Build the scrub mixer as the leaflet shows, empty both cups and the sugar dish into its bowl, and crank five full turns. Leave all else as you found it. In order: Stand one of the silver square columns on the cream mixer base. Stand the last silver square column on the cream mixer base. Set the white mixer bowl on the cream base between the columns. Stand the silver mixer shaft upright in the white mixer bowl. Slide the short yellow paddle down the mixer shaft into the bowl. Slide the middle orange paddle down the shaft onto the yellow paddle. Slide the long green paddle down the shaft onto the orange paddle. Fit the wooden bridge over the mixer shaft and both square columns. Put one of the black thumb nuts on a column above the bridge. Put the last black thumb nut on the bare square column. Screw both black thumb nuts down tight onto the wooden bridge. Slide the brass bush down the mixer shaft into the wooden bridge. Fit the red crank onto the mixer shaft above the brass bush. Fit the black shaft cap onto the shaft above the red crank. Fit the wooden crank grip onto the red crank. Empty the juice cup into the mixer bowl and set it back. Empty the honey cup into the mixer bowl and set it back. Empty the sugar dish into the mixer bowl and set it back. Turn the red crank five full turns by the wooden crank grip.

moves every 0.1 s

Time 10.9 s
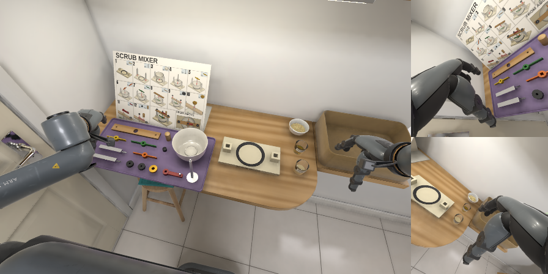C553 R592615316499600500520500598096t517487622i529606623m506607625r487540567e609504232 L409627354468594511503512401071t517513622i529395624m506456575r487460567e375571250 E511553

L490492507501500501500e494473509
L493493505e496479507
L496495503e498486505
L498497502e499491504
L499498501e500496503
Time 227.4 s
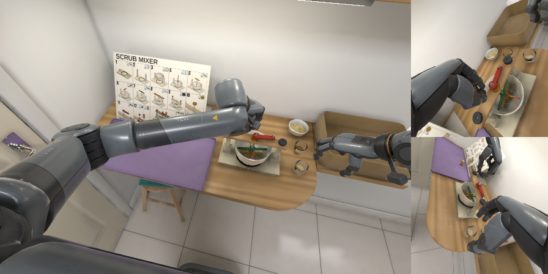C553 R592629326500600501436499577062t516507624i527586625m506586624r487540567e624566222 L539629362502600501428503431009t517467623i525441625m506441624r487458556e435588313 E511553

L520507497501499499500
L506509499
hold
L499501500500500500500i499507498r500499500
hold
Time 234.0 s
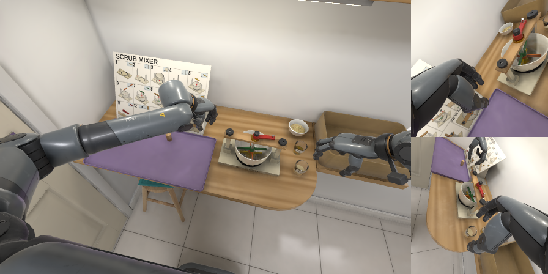C553 R592629326500600501436499577062t516507624i527586625m506586624r487540567e624566222 L499638373502600502432503427032t517477624i526429624m506429625r487460567e407585303 E511553

L452519512
L453519512500499500500
L453519512500499500500
L453519512501498500500
L452519512e486490492
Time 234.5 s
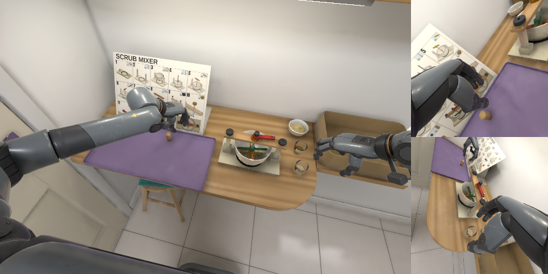C553 R592629326500600501436499577062t516507624i527586625m506586624r487540567e624566222 L470649381502600503435504424032t517477624i526429624m506429625r487460567e397581296 E511553

L455519511500499500500e489489494
L469516508500499499500
L485514503
L496509501
hold
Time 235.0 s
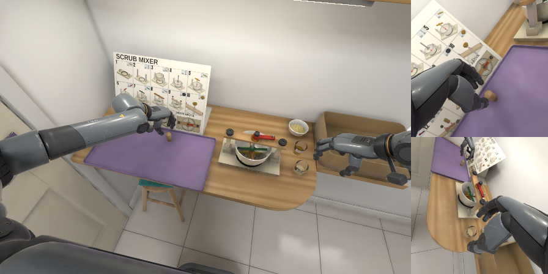C553 R592629326500600501436499577062t516507624i527586625m506586624r487540567e625566222 L459656384503600503435504424032t517477624i526429624m506429625r487460567e394579294 E511553

hold
hold
L502508500501500501500
L503517500
L503521500500499501500
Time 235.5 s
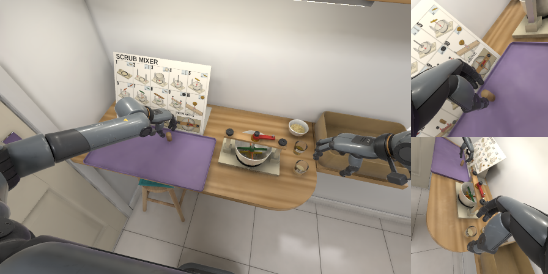C553 R592629326500600501436499577062t516507624i527586625m506586624r487540567e625566222 L460661384502600504435504424032t517477624i526429624m506429625r487460567e396582294 E511553

L502519501
L501515500500500500500
L499510499
L500505499
hold
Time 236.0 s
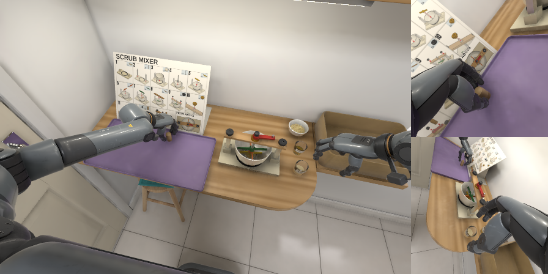C553 R592629326500600501436499577062t516507624i527586625m506586624r487540567e625566222 L460667384502600504436504423032t517477624i526429624m506429625r487460567e399586295 E511553

hold
Lt500496500i500502500m500503500
Lt500494500i500504500m500505500
Lt500494500m500505500
Lt500495500i500504500m500505500
Lt500495500i500504500m500505500
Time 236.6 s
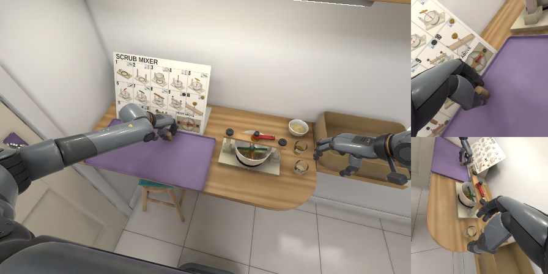C553 R592629326500600501436499577062t516507624i527586625m506586624r487540567e625566222 L460667384502600504436504423020t517471624i525434624m506435625r487460567e399586294 E511553

Lt500495500i500504500m500506500
Lt500500499i500504500m500500499
Lt500501499i500505500
Lt500494499i500501500m500504499
Lt501488497i500502499m500507498r500500497
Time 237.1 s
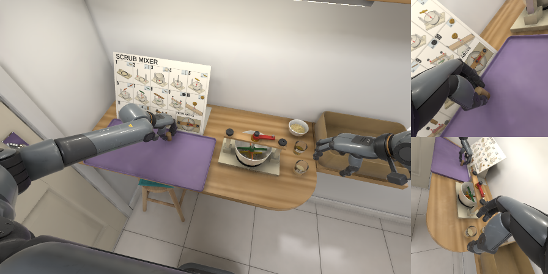C553 R592629326500600501436499577062t516507624i527586625m506586624r487540567e625566222 L460667384502600504436504423017t516471624i525437625m506436625r487460567e399586294 E511553

Lt501486497
Lt501488497i500503499r500500497
Lm500507498r500500497
Lt501490498r500500497
Lr500500497
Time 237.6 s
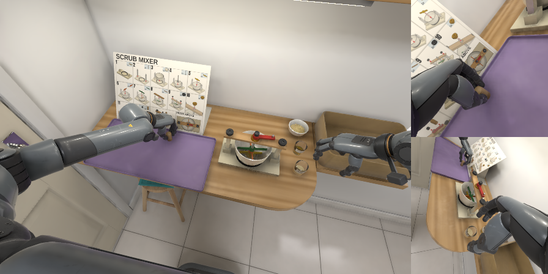C553 R592629326500600501436499577062t516507624i527586625m506586624r487540567e624566222 L460667384502600504436504423016t517469624i525437625m506436625r487460562e399586294 E511553

L500498500
L502490499m500507497r500500497
L508480498
L521474495500500501500
L535471492500501501500r500499498
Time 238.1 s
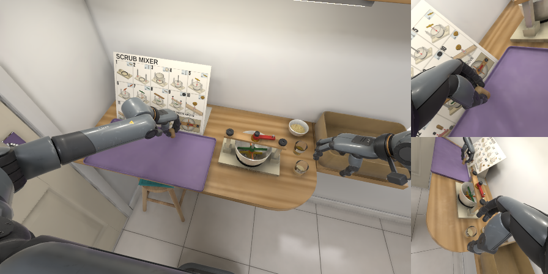C553 R592629326500600501436499577062t516507624i527586625m506586624r487540567e625566222 L466658382501600504436504424016t517469624i525437625m506436625r487459558e398584294 E511553

L542471490500501501500
L543473490500501501500t501488497i500504499m500508497r500499499
L543473491500501501500t501487496r500498499
L542473491t501486495i500505498m500509496
L542473491500502501500e516499515
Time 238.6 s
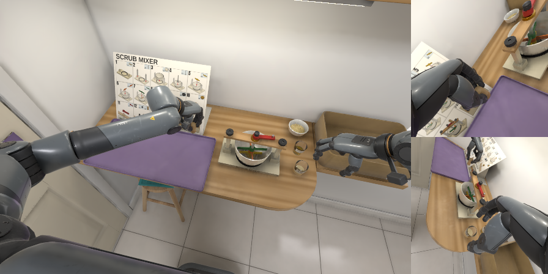C553 R592629326500600501436499577062t516507624i527586625m506586624r487540567e625566222 L489643377499600504434502425015t517469624i525437624m506436625r486457556e404586299 E511553

L542473490t501486496e518498517
L543473490t501488497i500503499m500508497
L543475490500501500500t500490498m500507498
L544477490500502501500
L545479490
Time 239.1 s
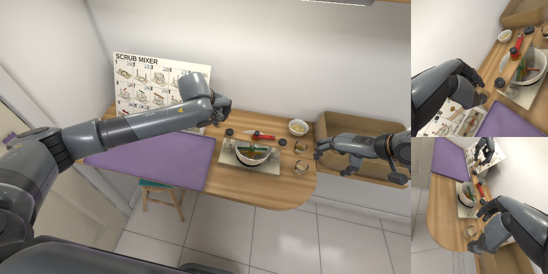C553 R592629326500600501436499577062t516507624i527586625m506586624r487540567e625566222 L513629371498600504432501427016t516469624i525437624m506436625r486457556e416586308 E511553

L546482489500501501500i500502500
L547484489500502501500
L548486489e538495514
L548488489500501500500
L548492489500501500500
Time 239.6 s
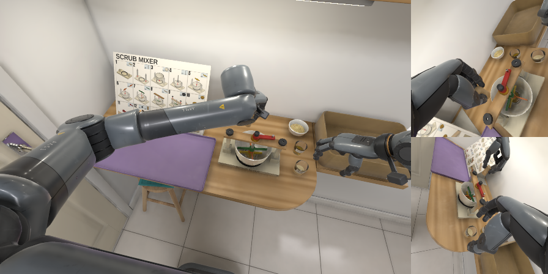C553 R592629326500600501436499577062t516507624i527586625m506586624r487540567e624566222 L539622365497600503430500428016t517469624i525437625m506436625r486457556e437585315 E511553

L548497489500502501500
L547504489t501489497i500504499m500508497
L543510490500501500500t501488496m500509496
L527513493500501500500t501487496i500505499m500510496
L510513497t501486496
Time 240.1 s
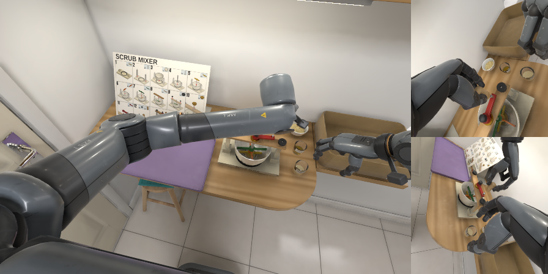C553 R592629326500600501436499577062t516507624i527586625m506586624r487540567e624566222 L559626360495600502429498430015t517469624i525437625m506436625r486457556e457584315 E511553

L501508500
L499503500
hold
hold
hold
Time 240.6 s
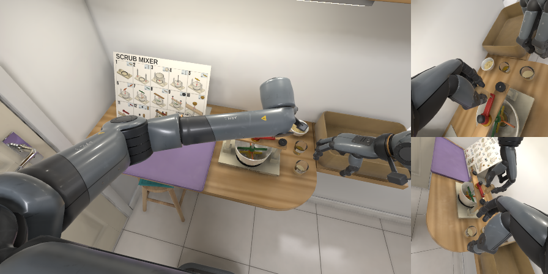C553 R592629326500600501436499577062t516507624i527586625m506586624r487540567e624566222 L560628360495600502429498430015t517469624i525437625m506436625r486457556e458585315 E511553

L500501499501500500500
L499502499
L499503499501500500500
L500504499501500499500
L500506499
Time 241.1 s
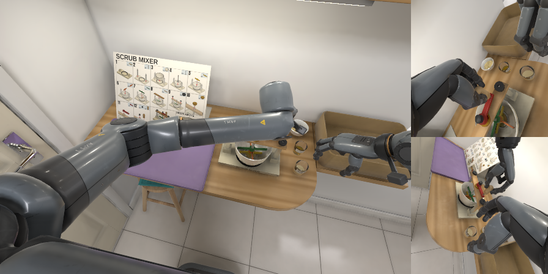C553 R592629326500600501436499577062t516507624i527586625m506586624r487540567e625566222 L560629360496600504429500430015t517469624i525437625m506436625r486457556e458586314 E511553

L500506499
L500505500e500498501
L500505500
L499505500
L499505500
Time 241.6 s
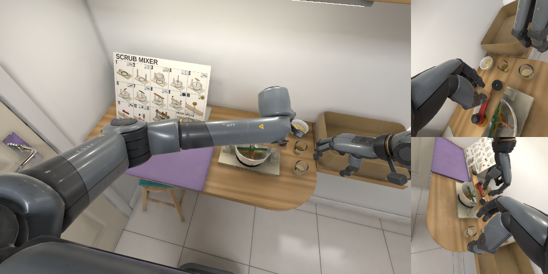C553 R592629326500600501436499577062t516507624i527586625m506586624r487540567e624566222 L560633359496600504429500430015t517469624i525437625m506436625r486457556e457586314 E511553

L500504500
L500503500
L499503500
L500500500
hold
hold
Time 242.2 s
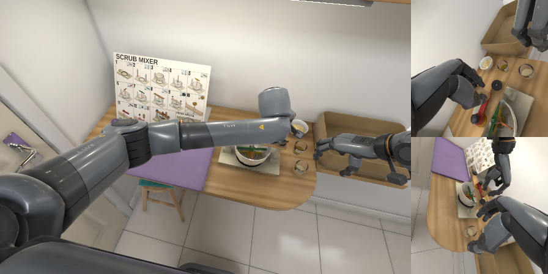C553 R592629326500600501436499577062t516507624i527586625m506586624r487540567e624566222 L560633360496600504429500430015t517469624i525437625m506436625r486457556e457586314 E511553

hold
hold
L499500500
L499501500t502480493i499508497m500514493r500501501
L499503500t504469487i499514494m500519490
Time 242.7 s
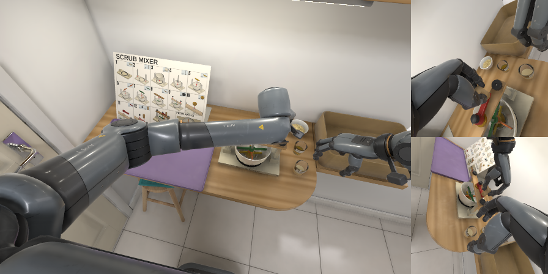C553 R592629326500600501436499577062t516507624i527586625m506586624r487540567e624566222 L560633360496600504429500430015t517469624i525438625m506437625r486457556e457587314 E511553

L500505500t504468486m500519490
L500507500t504468486
L499508500m500519491r500499500
L499509500500500501500
L498511501
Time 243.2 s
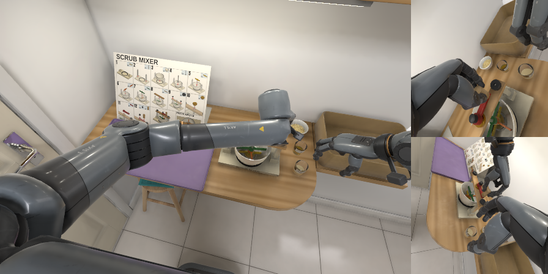C552 R592629326500600501436499577062t516507624i527586625m506586624r487540567e625567223 L560634360496600505428501430013t517467623i525438624m506437624r486457557e458587314 E511553

L498513501
L498513501
hold
Lt504468486i499514495m500517493r500500499
hold
L497510501
L497506501
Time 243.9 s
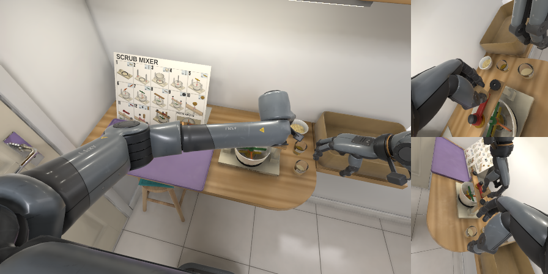C552 R592629326500600501436499577062t516507624i527586625m506586624r487540567e625567223 L561635360496600505428501430013t517467623i525438624m506436624r486457556e458587314 E511553

L497503501
L498499502
L498498501
L498498501
hold
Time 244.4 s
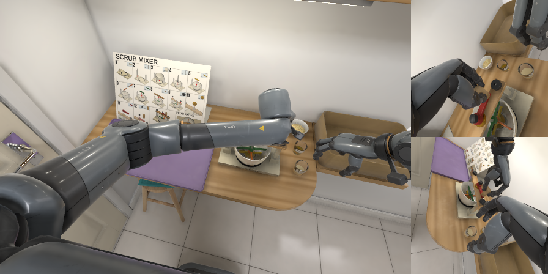C553 R592629326500600501436499577062t516507624i527586625m506586624r487540567e624566222 L560634359496600504429500430014t517467623i525438624m506436625r486457556e458587314 E511553

Lt504470487i499514495m500517493
Lt503477491i499510497m500514495
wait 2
L499501500
hold
Lt503475491m500515494
Lt503472489i499513496m500516493
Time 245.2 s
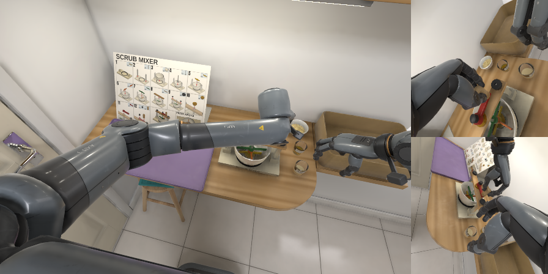C553 R592629326500600501436499577062t516507624i527586625m506586624r487540567e624566222 L560634360496600505429500430014t517467623i525437624m506436625r486457556e457587314 E511553

Lt504469487i499514495m500518492
Lt504468485i499515494m500519491
L499498500
L499495500
L500496500t504470487i499514495m500518492
L501499500t502477491i499510497m500514494
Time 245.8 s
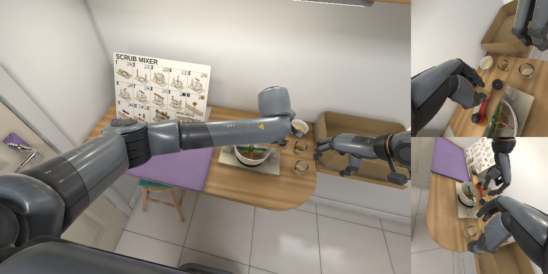C553 R592629326500600501436499577062t516507624i527586625m506586624r487540567e624566222 L560633360496600504429500430013t517467623i525438624m506436625r486457556e457587314 E511553

L501502500
L500502499
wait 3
L500500500t501487496i500506498m500508497
Lt500499500i500501500m500501500
Lt500501500i500499500m500499500
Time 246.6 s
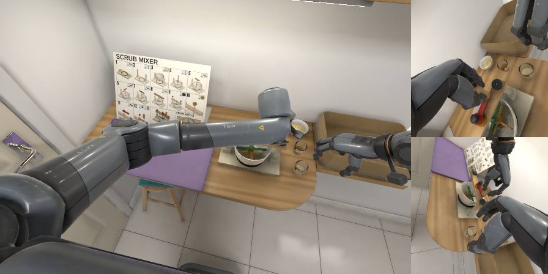C553 R592629326500600501436499577062t516507624i527586625m506586624r487540567e624566222 L560633360496600504429500430015t517468624i525437624m506436625r486457556e457587314 E511553

Lt500501500i500498500m500498500
Lt500501500i500498500m500498500
Lt500502500i500497500m500498500
Lt500506499i500495500m500496499r500501503
Lr500501505
Lt500503500i500499501m500499500r500501505
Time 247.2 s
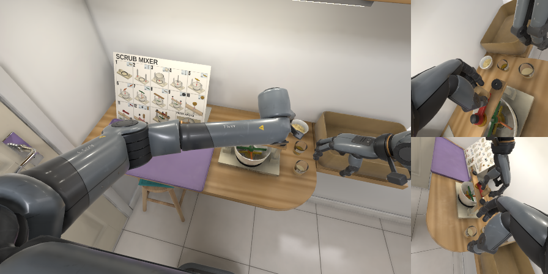C553 R592629326500600501436499577062t516507624i527586625m506586624r487540567e624566222 L560633360496600504429500430027t517474623i526431624m506430624r487458559e457587314 E511553

Lr500501505
R500497500501499499500 L500495500t500503500i500497500m500498500r500501505
R499492501503498498500 L500485500r500501504
R498493503506496496500 L492475501t500504500i500496500m500497500r500501503
R497501505510494494500 L478471502500502499500t500508500i501492500m500492500
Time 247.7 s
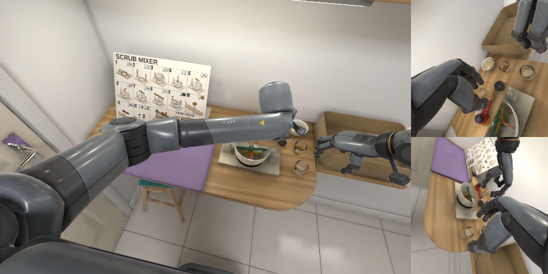C553 R592627327502600504434498575062t516507624i527586625m506586624r487540567e625565221 L559629359496600504428500430033t517478623i526429625m506429625r487459565e456585315 E511553

R497509507513492492500 L463477504499503499500t500513500i501488500m500488500e462494506
R496514507514491492500 L452492505498504500500t500513500i501488500m500488500
R496515507514491492500 L447503505498505500500m500492500
R497516507514491491500 L446507505498505499500
R498515507514491491500 L447508504498505499500
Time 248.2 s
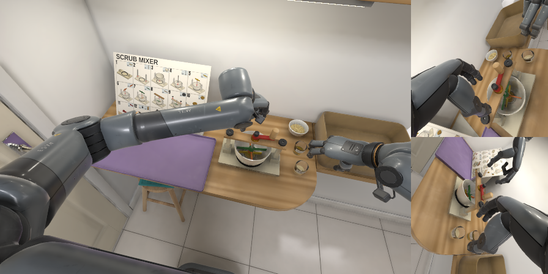C553 R591634332515594532422492562062t516507624i527586625m506586624r487540567e623571219 L534623362498600503423501436061t516492623i527415625m506414625r487460566e432585314 E511553

R498516506514492492500 L447508504498505499500
R498516506514492492500 L447507505498505500500
R498516506514491491500 L447507505498504500500e458488485
R498516507514491491500 L447507505498504499500e460485484
R498516508514491492500 L447507505498505499500
